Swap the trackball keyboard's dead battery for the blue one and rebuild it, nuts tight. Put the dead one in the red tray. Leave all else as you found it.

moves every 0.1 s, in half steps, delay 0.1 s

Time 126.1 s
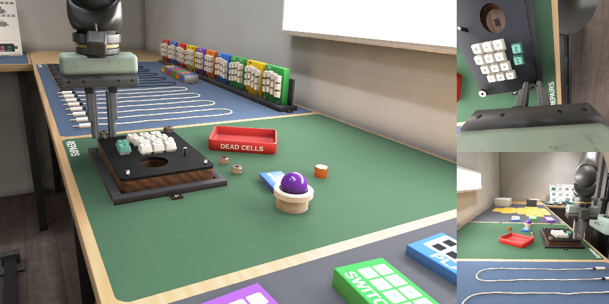C519 R454550406499600500418500443015e452426344

R501498502499386498500e541516484
R500498500500384500500
R500498500500384500500
R500498500500384500500
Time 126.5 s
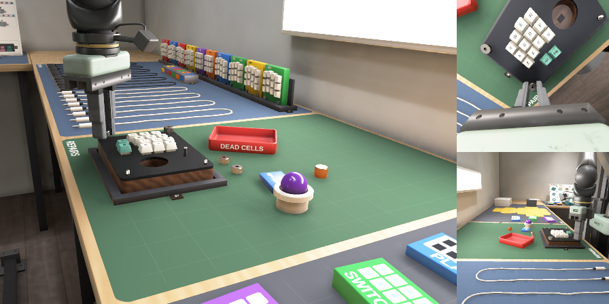C519 R454550406500600499493499400015e461430340

R500498500500384500500e545526482
R501498502500384500500
R501500502500384500500
R501500502500392500500
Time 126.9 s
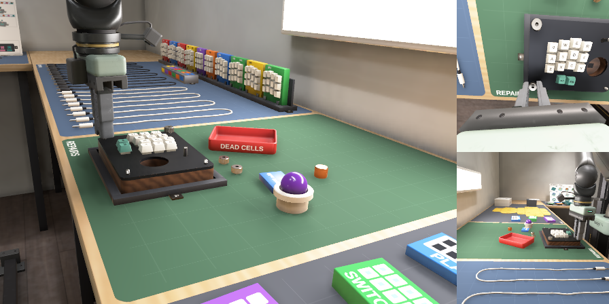C519 R454550406500600500574500432015e471436337

R501500502500434500500
hold
hold
hold
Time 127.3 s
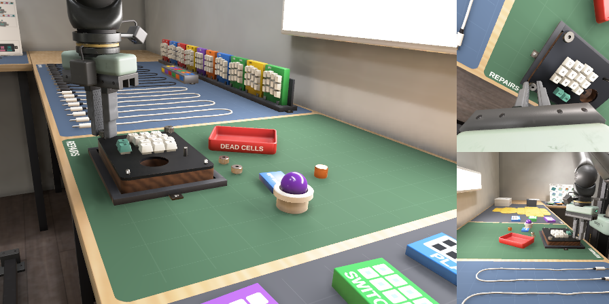C519 R454550406500600500590500457015e474438336

R500500500500500500500
hold
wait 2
R500500500500552500510
R500500500500602500509
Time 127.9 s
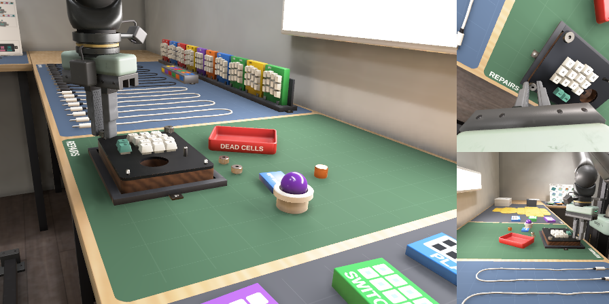C519 R454550406500600500588500452018e472437336

R498500501500616500500
R500500500500616500500e460474515
R500498500500616500500
R500500500500616500500
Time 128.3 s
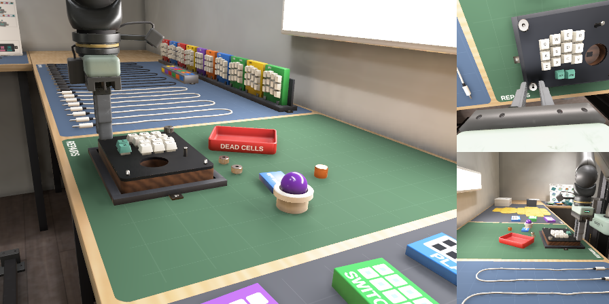C519 R454550406500600500518500402024e462430340

R498500501500616500500
R500500500500614500500
R500500500500616500500e464486513
R500500500500616500500
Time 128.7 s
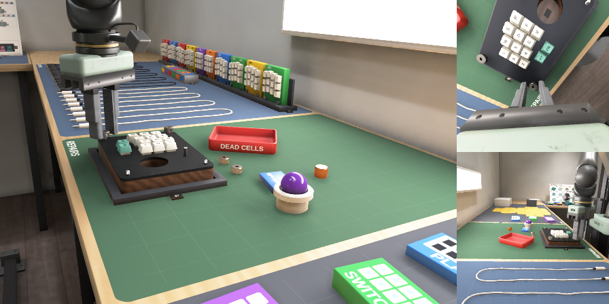C519 R454550406500600500435500424024e453426344

R500500500500616500500
R499500498500616500500
R499500498500616500500
R500500500500616500500
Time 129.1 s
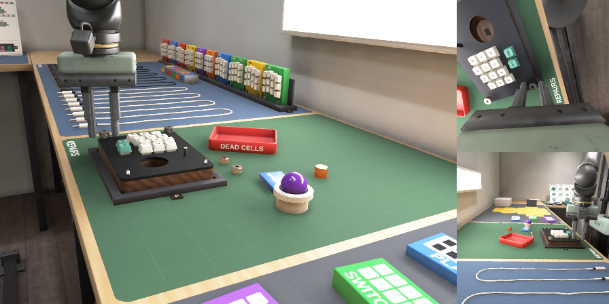C519 R454550406500600500400500505024e443424347

R500500500500614500500e473494513
R500500500500616500500
R502500499500616500500
R500500500500616500500
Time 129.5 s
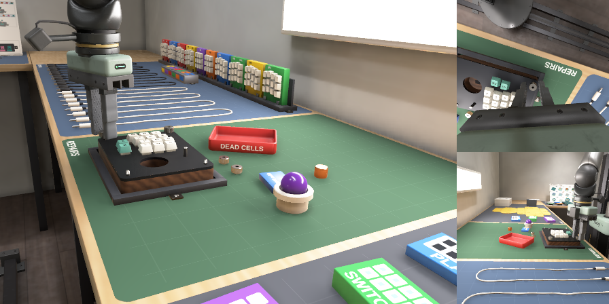C519 R454550406500600500442500581024e436422350

R500500500500616500500
R500500500502614499500
R500500500502614499500e472500511
R499500498500616500500
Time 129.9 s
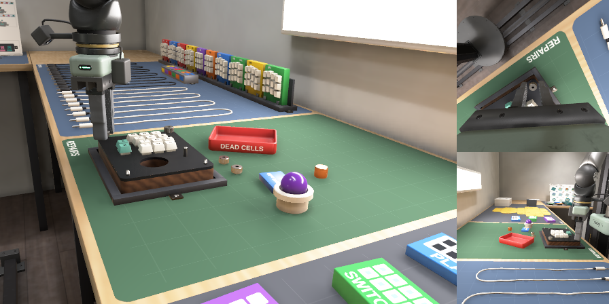C519 R454550406500600500527500596024e429422353

R500500500500616500500
R498500501500614500500
R500500500500616500500
R500500500500608500500e473504513
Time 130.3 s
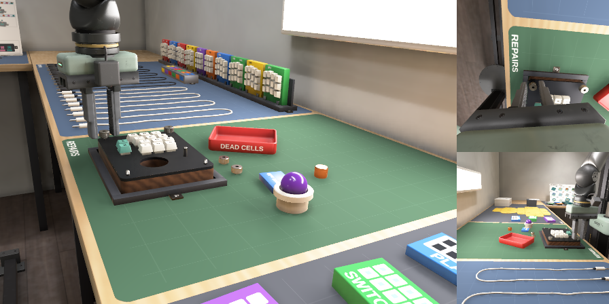C519 R454550406500600500592500539024e421423357

R500500500500566500500
hold
hold
hold
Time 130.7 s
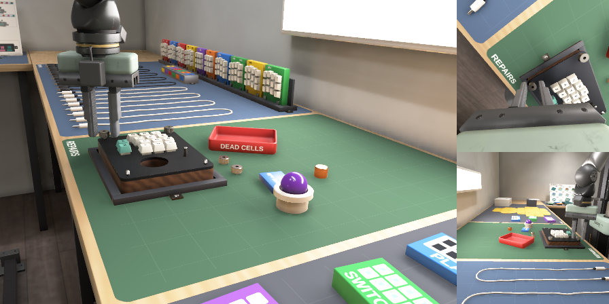C519 R454550407500600500600500499024e419423358

R499502498500450500476
R500500500500400500500
R500500500500384500500
R500500500500384500500
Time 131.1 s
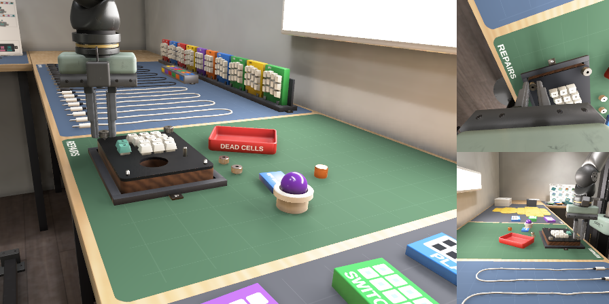C519 R454550406500600500589500547015e424422356

R500500500500384500500e537498484
R500500500500384500500
R500500500500384500500
R500500500500384500500
